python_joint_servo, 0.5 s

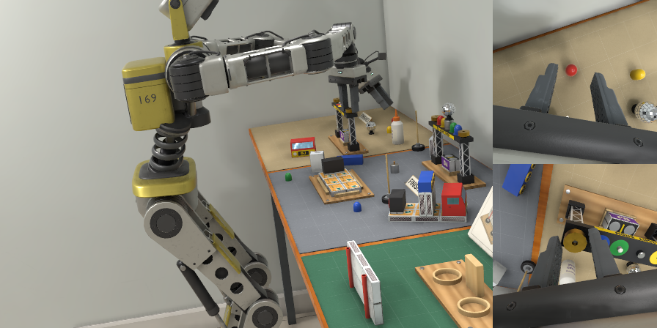R joints 92 -2 -89 65 -89 91 -141, 480 64 136, 0 1 -100, -47 88 0, 32. L joints 85 42 -101 51 -64 46 -35, 663 320 69, 48 -32 -82, -55 -83 0, 40. Torso joints 376. Base. Camera 73 -1685 542, 5 96 -29, 99 -9 -14
right.servo_j([1.603, -0.029, -1.557, 1.130, -1.546, 1.591, -2.468])
right.gripper.move(0.032)
left.servo_j([1.487, 0.735, -1.764, 0.887, -1.108, 0.803, -0.613])
left.gripper.move(0.040)
torso.move(0.376)
base.move(0.000, 0.000, 0.000)

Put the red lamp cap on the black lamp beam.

right.servo_j([1.601, -0.029, -1.558, 1.131, -1.548, 1.589, -2.500])
right.gripper.move(0.019)
